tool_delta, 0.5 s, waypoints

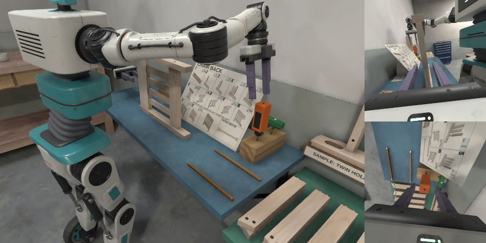R 275 307 759, 15 97 -19, 80 -1 59, 66. L -238 401 1189, 62 0 -79, -79 0 -62, 50. Base. Camera 563, 0 49 87, 100 -1 0

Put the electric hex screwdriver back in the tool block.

R490470463 L516500461500500500500 B500500500
